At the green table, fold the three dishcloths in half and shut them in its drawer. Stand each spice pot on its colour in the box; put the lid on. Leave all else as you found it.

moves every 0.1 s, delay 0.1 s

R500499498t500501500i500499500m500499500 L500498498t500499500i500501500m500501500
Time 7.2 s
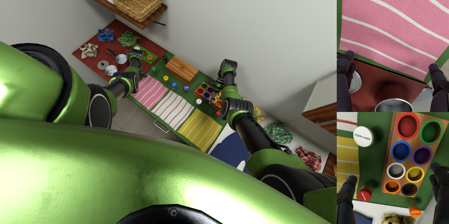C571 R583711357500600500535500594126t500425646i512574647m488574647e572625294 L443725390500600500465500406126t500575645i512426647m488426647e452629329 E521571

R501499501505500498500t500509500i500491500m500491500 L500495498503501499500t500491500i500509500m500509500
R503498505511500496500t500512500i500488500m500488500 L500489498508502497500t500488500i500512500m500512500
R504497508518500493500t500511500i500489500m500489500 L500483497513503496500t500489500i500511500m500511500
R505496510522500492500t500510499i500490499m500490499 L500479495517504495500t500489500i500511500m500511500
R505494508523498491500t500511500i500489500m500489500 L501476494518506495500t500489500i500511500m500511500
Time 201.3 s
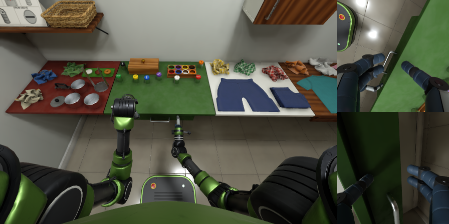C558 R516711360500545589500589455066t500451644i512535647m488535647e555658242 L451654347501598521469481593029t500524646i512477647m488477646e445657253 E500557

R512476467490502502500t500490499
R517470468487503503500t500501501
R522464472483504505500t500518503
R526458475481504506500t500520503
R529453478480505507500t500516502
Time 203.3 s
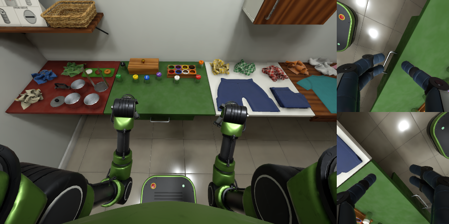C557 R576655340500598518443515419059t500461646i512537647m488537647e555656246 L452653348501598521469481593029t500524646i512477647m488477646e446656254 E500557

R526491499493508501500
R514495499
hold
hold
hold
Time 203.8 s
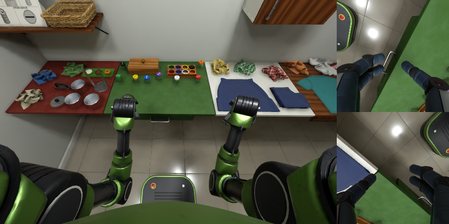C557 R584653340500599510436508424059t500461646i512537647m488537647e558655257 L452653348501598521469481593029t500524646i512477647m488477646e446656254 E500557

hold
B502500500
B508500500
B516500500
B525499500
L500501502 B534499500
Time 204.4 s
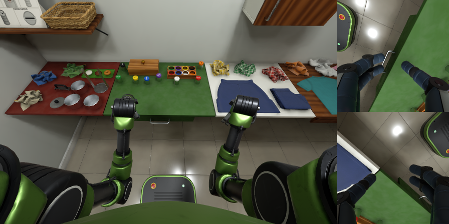C558 R585653339500599511435508424059t500461646i512537647m488537647e558656257 L452653348501598521470480593029t500524646i512477647m488477646e446656254 E500557

B542498500
B548498499
B554498499
B558499500
B561499500
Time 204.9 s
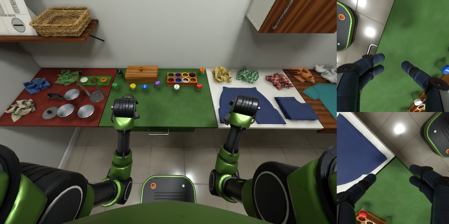C558 R581650341500599510436508424059t500461646i512537647m488537647e555653258 L449650349500598521469480593029t500524646i512477647m488477646e443653255 E500557

B563498500
B564498499
B564498500
B562498500
B558498500
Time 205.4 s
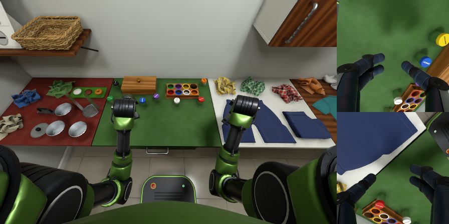C558 R589652341500599510435508424059t500461646i512537647m488537647e562654255 L457652350501598521470481593029t500524646i512477647m488477646e450654252 E500557

B554498499
B549499499
B542499500
B535499500
B527499500
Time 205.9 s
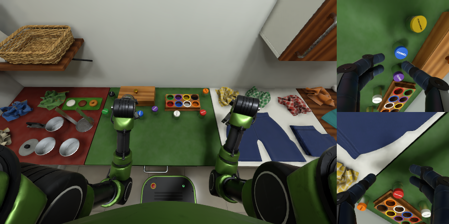C558 R586654340500599510436508424059t500461646i512537647m488537647e559656255 L454654348500598520469481593029t500524646i512477647m488477646e447657251 E500557

B519499500
B509500500
hold
hold
hold
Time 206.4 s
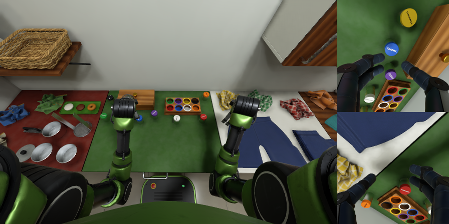C557 R585654338500599510436508424059t500461646i512537647m488537647e558656255 L453654346500598521469481593029t500524646i512477647m488477646e446657251 E500557

hold
hold
hold
hold
hold
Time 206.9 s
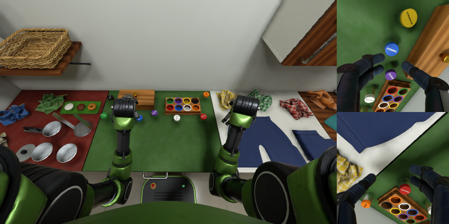C557 R585654339500599510436508424059t500461646i512537647m488537647e559656256 L453654347500598520469481593029t500524646i512477647m488477646e447657252 E500557

L504500501499497500500t500505500i500495500m500495500
L509502505498493499500t500513500i500487500m500487500
L516504509496488499500t500514500i500486500m500486500
L521505512495484498500
L525505514494481498500
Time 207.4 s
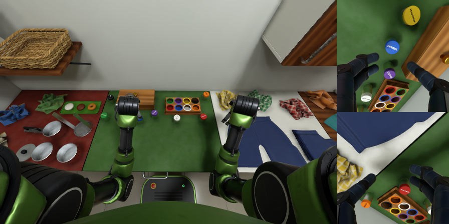C558 R585656337500599510435508424059t500461646i512537647m488537647e558658255 L456656348500598518463483591053t500536646i512466647m488466647e447658255 E500557

L527505514494480498500
L527505515494479498500
L527506515494479498500i500499500
L527506515494479498500
L527506515494479498500
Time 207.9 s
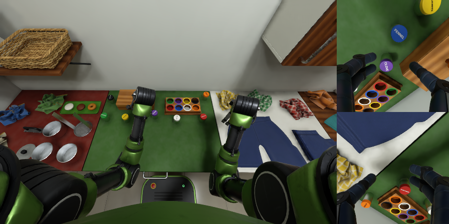C558 R585655337500599510435508424059t500461646i512537647m488537647e558658255 L466659353499600509439492579059t500539646i512463647m488463646e453655267 E500557

L526507514494480498500
L524508513494481498500
L519513511495485499500
L514516508497488499500
L508518504
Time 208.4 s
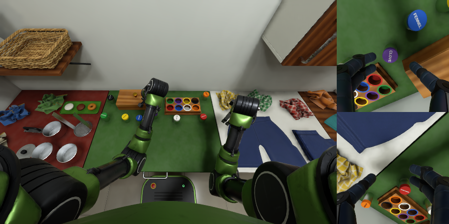C557 R585654339500599510436508424059t500461646i512537647m488537647e558656256 L475661360499600501421499561059t500539646i512463647m488463646e460649279 E500557

L504516501
L501511500
hold
L499502499500500500500
hold
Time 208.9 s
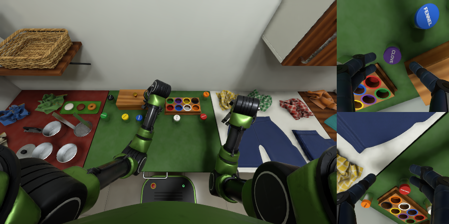C558 R585655337500599510435508424059t500461646i512537647m488537647e558658254 L477668359500600501418499558059t500539646i512463647m488463646e460651278 E500557

L499500499
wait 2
L500503499
L500507499
L500513499
L499517499
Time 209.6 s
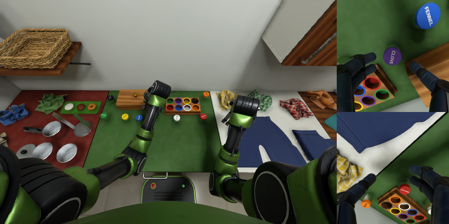C557 R585654339500599510436508424059t500461646i512537647m488537647e558656256 L477667360500600500418499557059t500539646i512463647m488463646e460649279 E500557

L499520499
L499521499
L500519499
L500515499
L500509499
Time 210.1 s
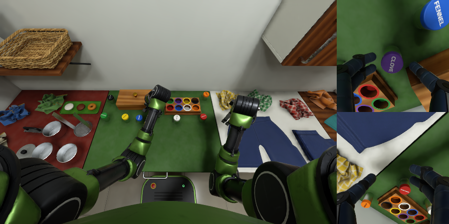C557 R585654339500599510436508424059t500461646i512537647m488537647e558656256 L477675360500600500418499557059t500539646i512463647m488463646e459650277 E500557

hold
hold
L499500499
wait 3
Lt500496500i500504500m500504500
Lt500495500i500505500m500505500
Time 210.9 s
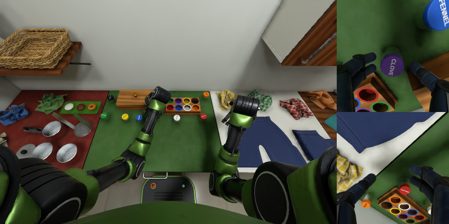C557 R585654339500599510436508424059t500461646i512537647m488537647e558656256 L477677360500600500418499557059t500538646i512463647m488463646e459651276 E500557

Lt500495500i500505500m500505500
Lt500495500i500505500m500505500
Lt500494500i500505500m500505500
Lt500494500i500505500m500505500
Lt500494500i500505500m500505500
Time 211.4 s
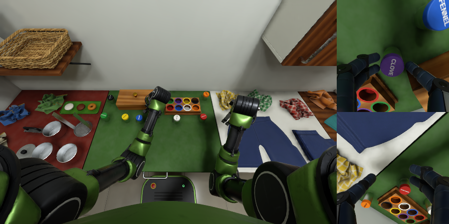C557 R585654339500599510436508424059t500461646i512537647m488537647e558656256 L477677360500600500418499557043t500530646i512470647m488470647e459651276 E500557

Lt500494500i500505500m500505500
Lt500494500i500505500m500505500
Lt500499500i500505500m500500499
Lt500496498i500502499m500503499
Lt500490496i500505498m500507498
Lt500486495i500508497m500510498
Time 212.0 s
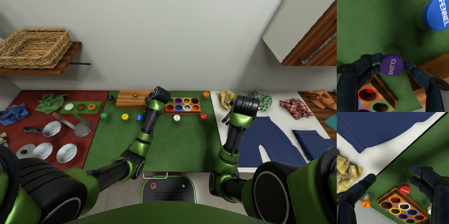C558 R585655337500599510435508424059t500461646i512537647m488537647e558658255 L477679359500600500418499558035t500526646i512475647m488473647e459652275 E500557

Lt500490497i500507498m500508498
Li500508498m500509498
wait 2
L500493499500501500500
L500485499500502500500t500490498m500510498
L500473500500504500500i500509498
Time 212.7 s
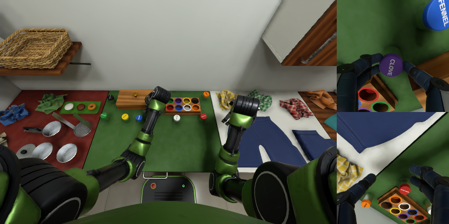C557 R585654339500599510436508424059t500461646i512537647m488537647e558656256 L477676360500600500418499558033t500524645i512474646m488473646e459651276 E500557

L500465500500506500500
L503463502500508500500t500488497m500510498
L508466505500510500500t500487496i500510497m500511497
L516474511500514500500
L523483516500517500500
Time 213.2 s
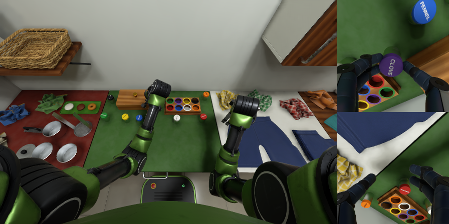C557 R585654339500599510436508424059t500461646i512537647m488537647e558656256 L478664361500600500424500565033t500524645i512475646m488473646e461649279 E500557

L529490520500520500500
L533495522500521500500
L535497524500522499500
L536498525500522499500
L536498525500522499500
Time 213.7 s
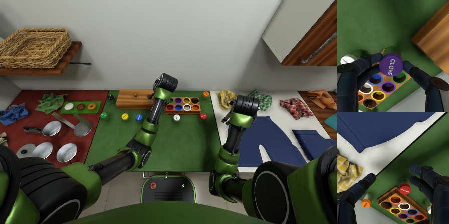C557 R585654339500599510436508424059t500461646i512537647m488537647e558656256 L489661369499600500442500581033t500524645i512475646m488474646e466645286 E500557

L536497525501522499500
L535497525501522500500
L535498524501522500500
L535498524501522499500
L535498524501522499500
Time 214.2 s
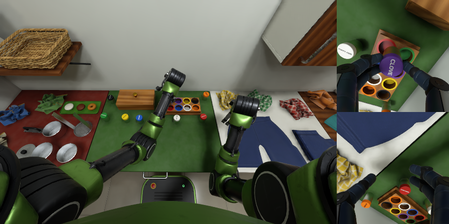C557 R585654339500599510436508424059t500461646i512537647m488537647e558656256 L504661380499600500471500596033t500524645i512475646m488474646e471639292 E500557

L533499523500520499500
L530501521500518499500
L523505516500514499500
L516509511501511499500
L509512506
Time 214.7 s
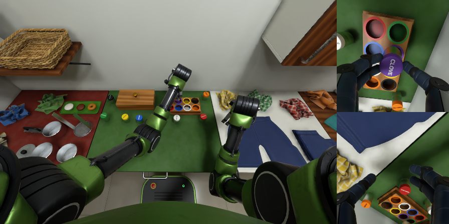C557 R585654338500599510436508424059t500461646i512537647m488537647e558656256 L515661388500600499494501600033t500524645i512475646m488474646e476632299 E500557

L504511503
L501507500
hold
hold
hold
